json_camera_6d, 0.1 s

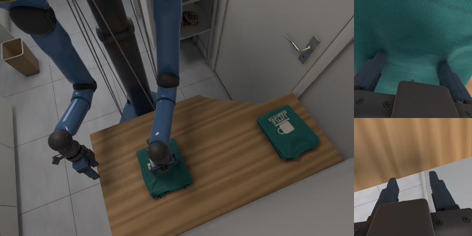R -349 223 904, 27 65 71, 33 63 -70, 55. L -60 220 966, 4 43 90, -93 35 -13, 94. Base. Camera 987, -4 -43 -90
{"right": {"position": [-0.349, 0.223, 0.904], "rotation": [0.904, -0.426, 0.041, 0.331, 0.634, -0.699], "gripper": 0.055}, "left": {"position": [-0.060, 0.220, 0.966], "rotation": [0.370, 0.830, -0.417, -0.928, 0.350, -0.126], "gripper": 0.094}, "base": [0.000, 0.000, 0.000]}

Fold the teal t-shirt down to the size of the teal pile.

{"right": {"position": [-0.349, 0.223, 0.904], "rotation": [0.904, -0.426, 0.041, 0.331, 0.634, -0.699], "gripper": 0.055}, "left": {"position": [-0.066, 0.208, 0.973], "rotation": [0.369, 0.833, -0.413, -0.929, 0.351, -0.122], "gripper": 0.094}, "base": [0.000, 0.000, 0.000]}
